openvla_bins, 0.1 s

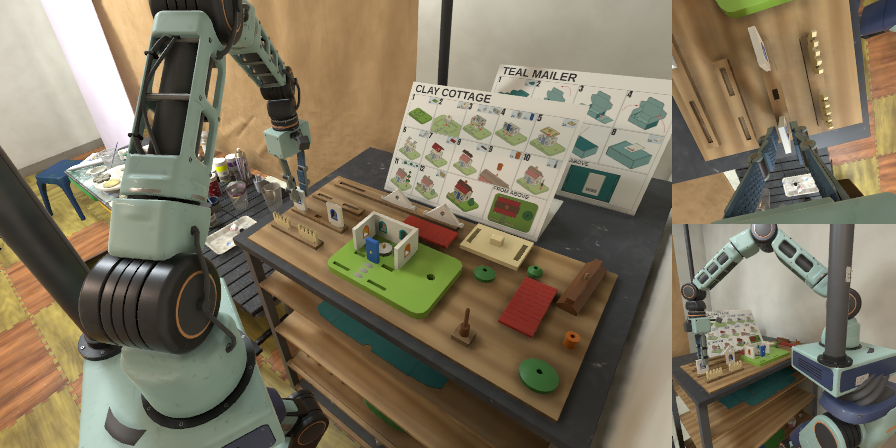R -97 -87 985, 11 79 61, -66 52 -55, 24. Base. Camera 598, -11 -79 -61

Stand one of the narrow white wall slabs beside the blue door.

128 129 128 128 128 128 44 128 128 128
